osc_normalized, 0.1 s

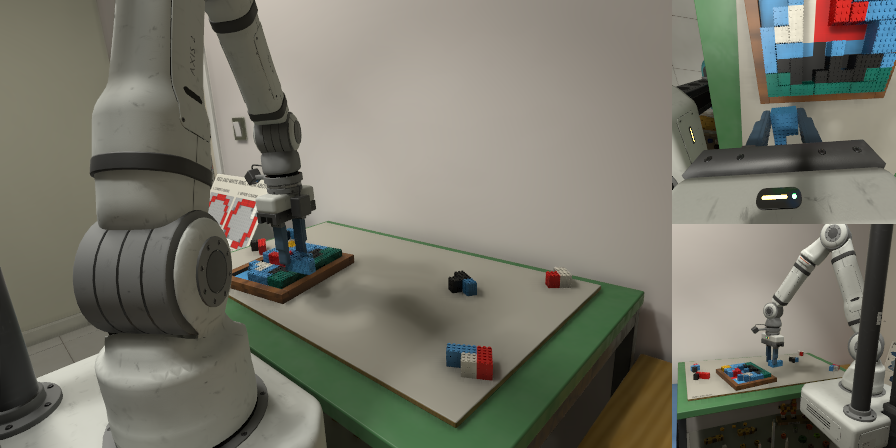R 373 230 94, 1 -1 -100, 98 21 0, 37. Base. Camera -61 -403 363, 63 73 -27, 74 -67 -8

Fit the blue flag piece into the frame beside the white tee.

[-0.031, 0.146, -0.005, 0.000, 0.000, 0.000, 0.50, 0.000, 0.000, 0.000]
